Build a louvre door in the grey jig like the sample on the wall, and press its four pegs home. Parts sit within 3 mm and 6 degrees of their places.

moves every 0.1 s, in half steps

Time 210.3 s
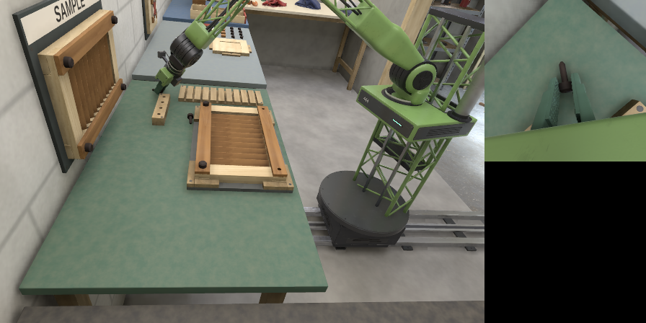C537 R425641545449582525544500590021e540508540

hold
hold
R510478495
R521458491
R529444486
R534448483499500497500
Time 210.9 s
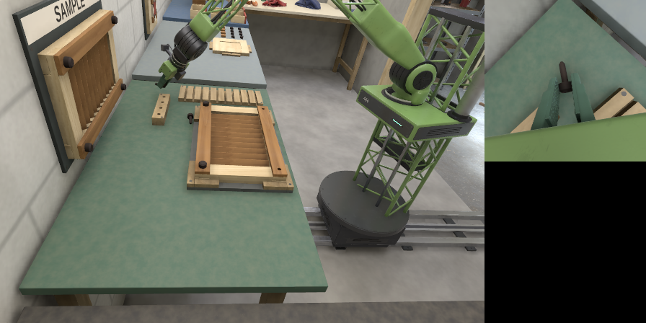C537 R430632543449582525544500590021e544502539

R549462480495500490500
R563476477490500481500
R569490473488500476500
R575492474487500473500
R577496472486500471500
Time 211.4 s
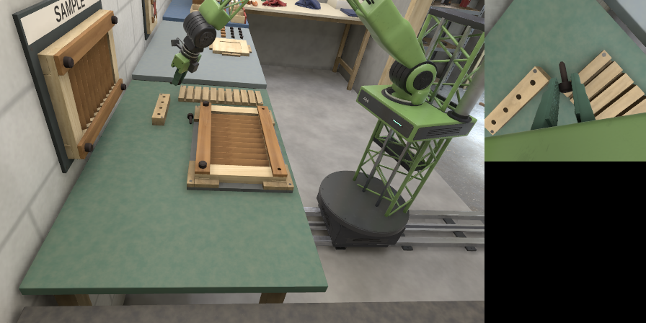C537 R448627536465592517544500590021e553490538

R585494469485500468500
R601494462482500463500
R613488458479502460500
R618488456478502457500
R623486456477500454500
